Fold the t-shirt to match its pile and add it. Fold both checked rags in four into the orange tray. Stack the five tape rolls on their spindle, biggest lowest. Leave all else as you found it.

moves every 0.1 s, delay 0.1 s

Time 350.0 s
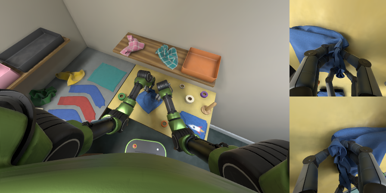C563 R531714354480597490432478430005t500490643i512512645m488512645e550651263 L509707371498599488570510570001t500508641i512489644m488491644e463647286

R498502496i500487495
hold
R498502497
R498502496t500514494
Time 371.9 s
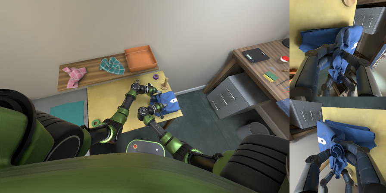C563 R536711332552578535429562466000t500493642i512508644m488508645e552654245 L529711358562578502577438514000t500507642i512490645m488491645e456651276

R489516496503500493500 L489516495501500491500
R491514496503499494500 L490514496501500492500m500513494
R493510497503500495500 L493510497501500494500
R496507497502500496500 L495507498501500496500
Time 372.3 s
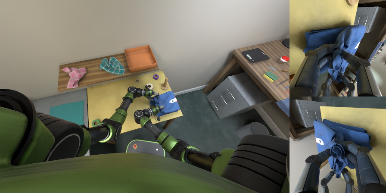C563 R534715331557574537433567468000t500493642i512508644m488508645e548653249 L526715357568573502572432514000t500507642i512490645m488491645e455650277

hold
R499501499
hold
hold
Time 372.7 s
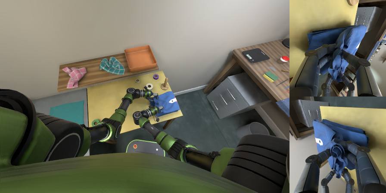C563 R533716331558572538435569469000t500493642i512508644m488508645e546653250 L525716357570572503571431513000t500507642i512490645m488491645e455650278

hold
hold
hold
R501500499 L501499499
R502500499 L502500499
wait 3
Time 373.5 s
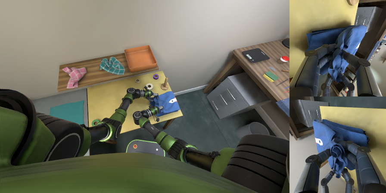C563 R534716331558572538435569469000t500493642i512508644m488508645e546653250 L526716357570572503571431513000t500507642i512490645m488491645e455650278

L500499499
hold
R500500499501500499500 L500500499500500499500
R500503499 L500502499501500498500
R501506500502499497500 L500505499501500497500
R501508500502499496500 L500507500501500496500
R501509500502500496500 L501508500501500496500
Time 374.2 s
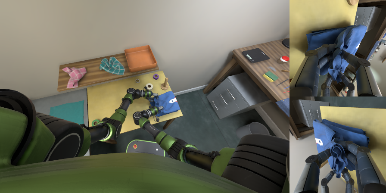C563 R534717331559571539436571469000t500493642i512508644m488508645e545652251 L526717357571570503569429513000t500507642i512490645m488491645e455650279

R501509500502500496500 L501508500501500496500
R501509500502500496500t500513493i500489496m500488495 L501508499501500496500t500487493i500512495m500512495
R502505500t500510496i500492498m500492497 L501505499501500497500t500489495i500510496m500510496
R502501500t500508497i500494498m500493497 L502501499t500490495i500509496m500509496
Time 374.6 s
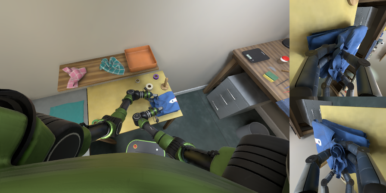C563 R534720331563567540440574471000t500493642i512508644m488508645e542652253 L526720357574567504566426512000t500507642i512490645m488491645e456649283

R502498500t500504499i500497499m500496499 L503497500t500494498i500506498m500506498
R503497500t500496501i500503501m500503501 L503496499t500504501i500498500m500497500
R503496500t500488502i500510501m500510501 L503495499t500512503i500492502m500491502
R503496500t500491502i500507501m500508501 L503495499i500492502
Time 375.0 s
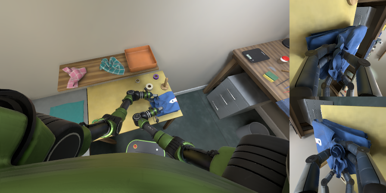C563 R535720332563566541440575471002t500491644i512510645m488510646e543652253 L527720357575566504565425512002t500509643i512489645m488490645e456649283

R502496500t500486502i500513501m500513501 L503495500t500516503i500488502m500487502
R502495500t500495501i500506501m500505501 L503496499t500507502i500494501m500494501
R502495500t500491500i500510500m500509500 L502496499t500508501i500491500m500491500
R502495500t500497500i500504500m500503500 L502496499t500502500i500496500m500497500
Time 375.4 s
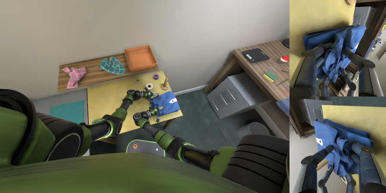C563 R536719332563566540440575471025t500478646i512520647m488521647e544652252 L528719357575566504565425512027t500523646i512479647m488479647e456649282

R500497499t500495500i500505500m500505500 L500496499t500504500i500495500m500496500
R497498498t500496500i500503500m500504500 L497498498m500497500
R494499497i500503500 L493499497
R490499496t500497500i500503500m500503500 L489499496t500503500i500497500m500497500
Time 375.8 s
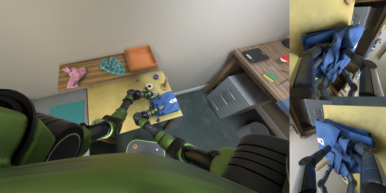C563 R535718332563566541440575471035t500473646i512526647m488526647e544652252 L527718357575566504565425512036t500527646i512474647m488474647e455649281

R486499494m500502500 L486498495
R484498493t500498500i500502500m500502500 L484498494m500498500
R483498491500500501500 L482498494
R483498491 L481498495500500501500
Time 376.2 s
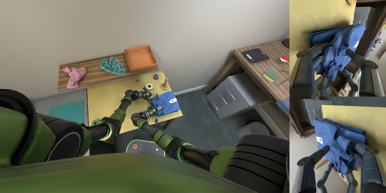C563 R531718330563566541440575471040t500471646i512528647m488528647e542651253 L523717356575566504565425512040t500529646i512472647m488472647e453650278

R483497490500500503500 L481496495499500503500
R484495490499500503500 L482494497499500504500
R485493489499500504500 L482493498498500505500
R487491488498500505500 L483491499498500505500
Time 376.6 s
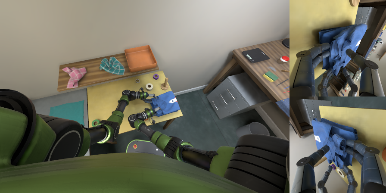C563 R526717327561568541438573471041t500470646i512529647m488529647e541651252 L517717355573568504567427513041t500530646i512471647m488471647e452651274

R489488489498500506500 L486488500498500505500
R493485490498500506500 L489485501498500506500
R496484492498500506500 L493484501498500506500
R498485494498500505500 L495484502499500505500
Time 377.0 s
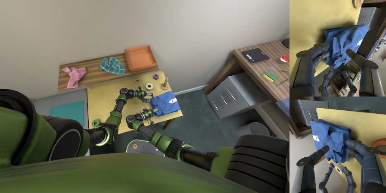C563 R522713324557573539434568469041t500470646i512529647m488529647e544652249 L512713355569573502572432514041t500530646i512471647m488471647e451652272

R499488496 L497487501499500504500
R500491497499500502500 L499491501
R500494498 L500495500
L500497499
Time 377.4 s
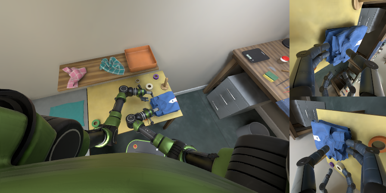C563 R521709323554575538431565468041t500470646i512529647m488529647e546653248 L511709356565576501575435515041t500530646i512471647m488471647e450652271

hold
hold
hold
R502500499 L502499500500501501500
R503500498500498501500 L504499500501502502500
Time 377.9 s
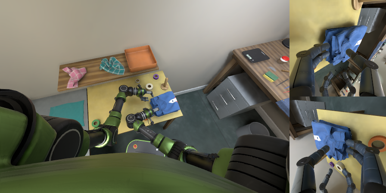C563 R521709323554576538431565468041t500470646i512529647m488529647e546653248 L511709356565576501575435515041t500530646i512471647m488471647e451652271

R506500498499497502500 L507499502502504504500
R508500498499495502500 L509499502503505506500t500499500i500501500m500501500
R511500498498493502500 L511499503503507508500
R513500497498492502500 L513499504504508509500t500498499i500502499
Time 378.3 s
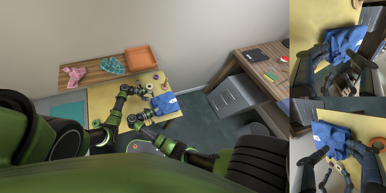C563 R523709323551577539431563465041t500470646i512529647m488529647e550653245 L513709356562578500578438511041t500529646i512472647m488472647e452652273

R514500497498491503500 L514499504504509510500i500501500m500501500
R514501497498491503500 L514499504504509511500
R513501498498491503500 L514498504505509511500i500501500m500502500
R512501498498491502500 L514498503505509511500m500501500
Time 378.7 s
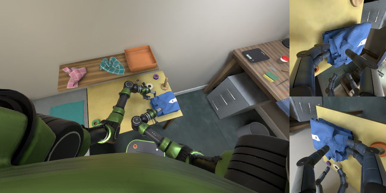C563 R527710322545579541433560456041t500470646i512529647m488529647e557654240 L517709358553585498585447500038t500528645i512473647m488472647e454650278

R512501498498491502500 L513498503505509511500t500497499i500503499m500504499
R512501498498491502500t500501500i500499500m500499500 L513499503504509511500t500498501i500502500m500502500
R511501498498490502500 L512499503504509510500t500497499i500503499m500504499
R510501499498490503500 L512499503504510510500t500500501i500501500m500501500
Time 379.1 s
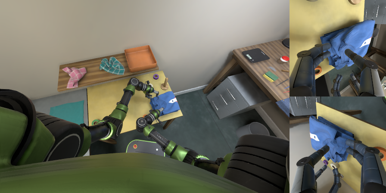C563 R531710322539582543437557448041t500470646i512528647m488529647e563654234 L521709359542591497590458489033t500526645i512475646m488475647e457649282

R510502499498490503500 L512499502505510510500
R511502500498491502500 L512499502506510510500
R511502500498491502500 L513500502507510509500m500499500
R511502500498491501500 L513501502507510508500
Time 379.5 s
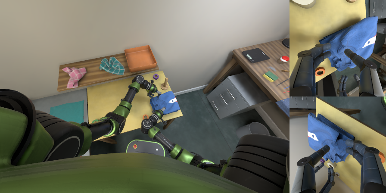C563 R534711322532584545441554440040t500471646i512528647m488528647e568653229 L524709360531595499592470477033t500526646i512476646m488476646e461647286

R512503501497491501500 L514503501507510507500
R511503501497490501500 L514504501507510507500
R511504501497490501500 L513504501508510507500
R510504501497490501500 L512505500508511507500
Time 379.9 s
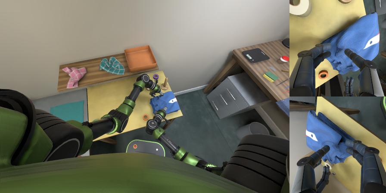C563 R538712323525586545448551431040t500471646i512528647m488528647e571652224 L529711361522597504591481463033t500526646i512476646m488475646e465645288

R509505500497491501500 L510505500508511507500
R507505500498491501500 L509505500507510506500
R506507500498492501500 L507507499506509506500
R504509500499494501500 L505509499505507504500
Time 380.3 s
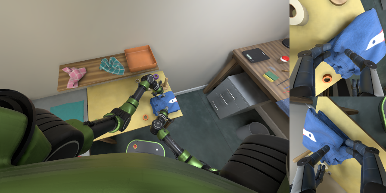C563 R540714323520587544454548426040t500471646i512528647m488528647e572651220 L531712362516598509588490453033t500526646i512476646m488475646e468644290

R503512501499496500500 L504511499504504503500
R501513501 L502512499
R501511502500499500500 L501510499
R500509501 L500508499
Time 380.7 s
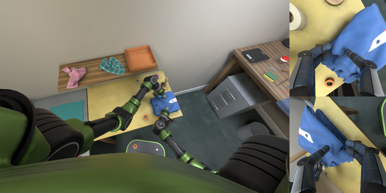C563 R541718324518588544457547423040t500471646i512528647m488528647e572651219 L533716362513598512586495449033t500526646i512476646m488475646e469643291

hold
hold
hold
hold
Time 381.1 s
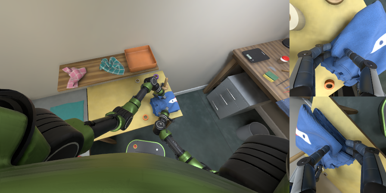C563 R541720324518588544457547423040t500471646i512528647m488528647e571651220 L533718362513598512586495449033t500526646i512476646m488475646e469643291

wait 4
L499499499
hold
hold
Rt500502500i500499500m500498500 L499500499t500497499i500501500m500502500
R500499500t500507498i500495499m500495499 Lt500491498i500506499m500506499
Rt500503500i500498500m500498500 Lt500486495i500510497m500510497
Rt500508498i500494499m500494499 Lt500486495i500511497m500511497
Rt500498501i500501501m500501501 Lt500492498i500506499m500507499
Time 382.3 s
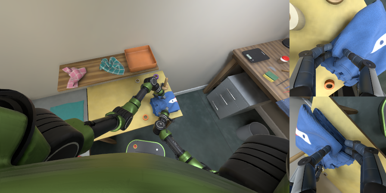C563 R541720324518588544457547423033t500475645i512525646m488525646e571651220 L533718362513598512586495449017t500516643i512482645m488482645e469643291

Rt500499500i500501500m500501500 Lt500499501i500502501m500502501
Rt500498501i500500501m500500501 Lt500503502i500499501m500499501
R500499500t500502501i500497500m500497500 Lt500503502i500499501m500499501
Rt500505499i500495499m500495499 Lt500503502i500498501m500498501
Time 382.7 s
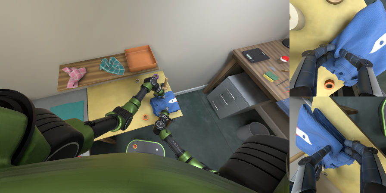C563 R541719324518588544457547423031t500475645i512524647m488524647e571651220 L533718362513598512586495449011t500513643i512485645m488485645e469643291

Rt500502500i500497500m500497500 Lt500505502i500497501m500497501
R500499500t500506498i500495499m500494499 Lt500506502i500496501m500496501
Rt500502501i500498501m500498501 Lt500503501i500498501m500498501
Rt500503499i500497499m500497499 Lt500501501i500500501m500500501
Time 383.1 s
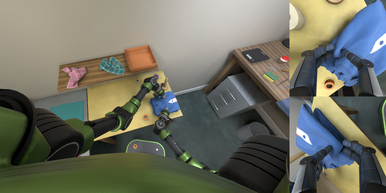C563 R542719325518588544457547423021t500481645i512519646m488519647e571651220 L533718362513598512586495449020t500519645i512482646m488482646e469643291

R500499500t500499501i500500501m500501500
Rt500506498i500494498m500494498 Li500500501
R500499500t500513495i500489496m500489496 L500499499t500494498i500504499m500505499
R500499500t500518492i500485494m500484494 Lt500498500i500502500m500502500
Rt500513494i500489496m500488496 Lt500495499i500505499m500504499
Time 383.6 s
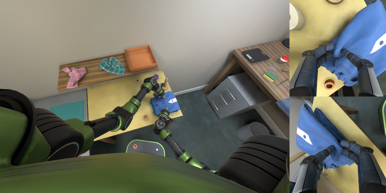C563 R542719325518588544457547423001t500491641i512510643m488510643e571651220 L533718362513598512586495449013t500515645i512484646m488485646e469643291

Rt500509497i500492498m500491498 Lt500499501i500502500m500501500
R500499500t500507498m500494499 Lt500495498i500504498m500505498
Rt500506499i500494499 Lt500489496i500509497m500510497
Rt500504499i500496499m500496499 L500500499t500487494i500510496m500511496
Rt500502500i500498500m500498500 Lt500492497i500507498m500507498
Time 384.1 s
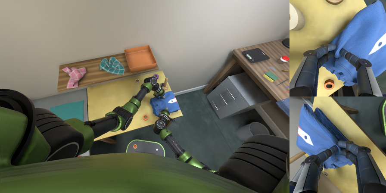C563 R542719325518588544457547423000t500493641i512509644m488508644e571651220 L533718362513598512586495449001t500509643i512490645m488491645e469643291

Rt500504499i500496499m500496499 Lt500493497i500506498m500507498
Lt500494498m500506498
R500499500t500510496i500491497m500491497 Lt500488494i500510496m500511495
Rt500512494i500489495m500489495 Lt500487494i500511496m500511495
R500498500t500514493i500487494m500487494 Lt500485492i500512495m500513494
R500498500t500514493i500487494 Lt500485492i500512495m500513494
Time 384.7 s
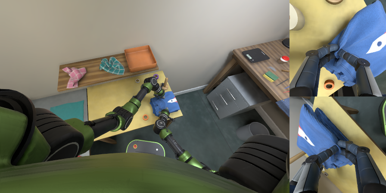C563 R542719326518588544457547423000t500494642i512508645m488507644e571651220 L533718362513598512586495449000t500507642i512493644m488493644e469643291

hold
Ri500487494m500487494 Lt500485492i500512495m500513494
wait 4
R499498500 L500498499
R499497499 L500497499
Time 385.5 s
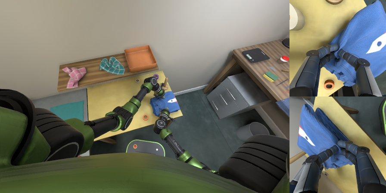C563 R542719326518588544457547423000t500494642i512508645m488507644e570651220 L533718362513598512586495449000t500507642i512493644m488493644e469643291

R499494499 L499494499501499499500
R499492498 L498492498501498499500
R497489498 L496490498502497499500
R495488498 L495489497502496499500
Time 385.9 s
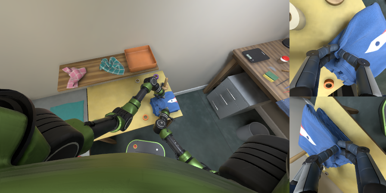C563 R542716325518588544457547423000t500494642i512508645m488507644e571651219 L533715361514598514587495450000t500507642i512493644m488493644e468644289

R492489497 L492490497502495499500
R490491497 L490492497502494499500
R488494497 L488494497501494499500i500512494
R487495497 L486495497501494499500
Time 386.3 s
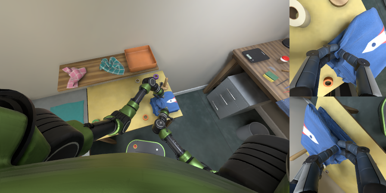C563 R539713325518588544457547423000t500494642i512508645m488507644e572651220 L530713361514598516590495456000t500507642i512493644m488493644e466646285

R487497497 L486497497501495499500
R487497497 L486497497501495500500
R488498497499500499500 L486498497501496500500
R487499497 L485499497501496500500
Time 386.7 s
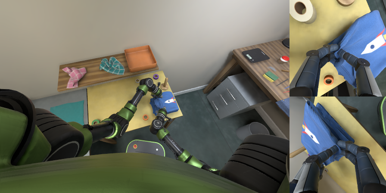C563 R535713324518588544457547423000t500494642i512508645m488507644e572651222 L526712360513597518592495460000t500507642i512493644m488493644e463648281

R487500497 L485500496
R487501497 L486501497
R488503497 L486503497500499500500
R489505497 L487504497
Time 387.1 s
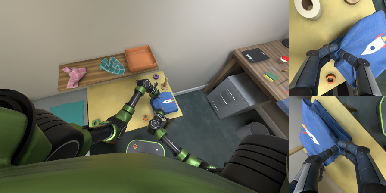C563 R531713324518588543457547423000t500494642i512508645m488507644e571652225 L521713359513597519592495462000t500507642i512493644m488493644e460649278

R490506497 L488504497
R491505497 L490504497
R493504498 L492504498
R495503498 L495504498
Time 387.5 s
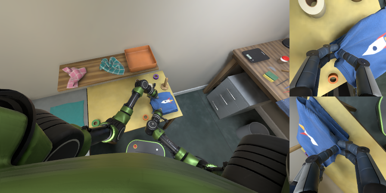C563 R528715323518588543457547423000t500494642i512508645m488507644e570652227 L518714359513597519593495463000t500507642i512493644m488493644e459650277

hold
L498501499
R499500499
L499499499
hold
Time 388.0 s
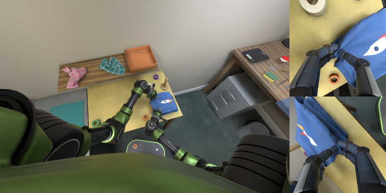C563 R528716323518588543457547423000t500494642i512508645m488507644e570652227 L517715359513597519593495463000t500507642i512493644m488493644e459650277

hold
R500501498 L501501498
R501503498 L501503498
R502504497 L502505497
R502504497501500501500 L502505497
R502504496 L502505497
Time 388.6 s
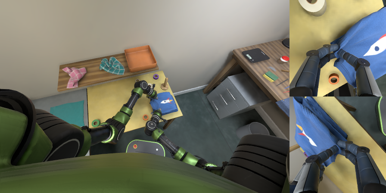C563 R528717322518588543457547423000t500494642i512508645m488507644e570652227 L518716358513597519593495463000t500507642i512493644m488493644e459650276

R502504496t500512494i500489495m500489495 L502504497t500487493i500510495m500512495
Rt500508497i500492497m500492497 Lt500491496i500507497m500508497
R500501497t500506498i500493498m500493498 Lt500493497i500505498m500507498
R499499497t500503499i500496499m500497499 L499499499t500497499i500502499m500503499
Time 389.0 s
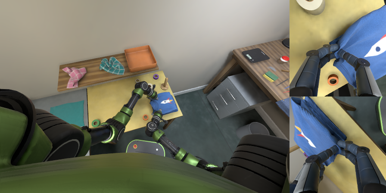C563 R529718321518588544457547423000t500493642i512508645m488507645e571652226 L518718358513597519593495463000t500507642i512493644m488493645e459650276

Rt500495502i500503501m500504501 L499498500t500504501i500496501m500496500
R498498497t500488503i500510501m500511501 Lt500511503i500490502m500490501
R498498497t500490503i500508501m500509501 L499498500t500510503i500492502m500492502
R498498497t500486502i500512501m500513501 L499498500t500514502i500488501m500488501
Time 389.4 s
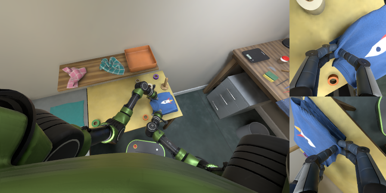C563 R528718321518588544457547423008t500487644i512513646m488512646e571652226 L518717358513597519593495463008t500513644i512488646m488487646e459650276

R499498497t500495501i500505501m500505501 L498498499t500506501i500495501m500495501
R499498497t500490500i500509500m500510500 L498498499t500509500i500491500m500491500
R499497497t500494500 L498497499t500503500i500496500m500496500
R498496497499500500500m500506500 L499495499501499500500t500504500i500495500m500495500
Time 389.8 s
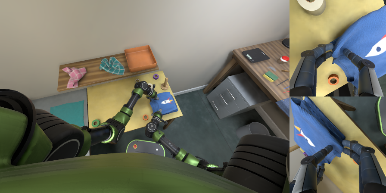C563 R528717320518588544457547423028t500477646i512522647m488522646e572652226 L518717358513597519593495463027t500523646i512479647m488479647e459650276

R497494496498499501500i500503500 L499493499501498500500t500503500i500496500m500497500
R496491495498498501500t500499500i500502500 L498490497500496500500m500497500
R495487493497498502500t500499500m500501500 L497486495500495500500t500503500i500497500m500497500
R494482491496498502500t500499500 L495482493500494500500
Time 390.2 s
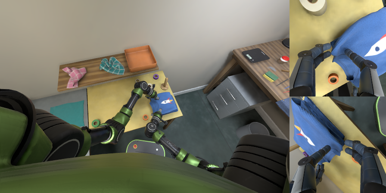C563 R527715319516589543458545422036t500473646i512526647m488526646e573652225 L517715358513597519594495465035t500527646i512474647m488475647e458651275

R494479490495497502500i500501500 L493480491500493500500t500501500
R494478490495495502500 L491481491499491500500
R496479490494493503500t500499500i500501500m500501500 L489482491499489500500
R497480490494492503500 L488483490498488500500
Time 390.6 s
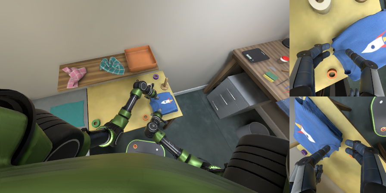C563 R525709316513592538460540418037t500472646i512527647m488527646e575651223 L515709355511597520596495473038t500528646i512473647m488473647e456652270

R497480491493491503500 L486483489498487500500
R497480491493491503500 L484484488498488500500
R497480490494491502500 L483484488498488500500t500501500i500499500m500499500
R497481491495492502500 L483486488498489501500
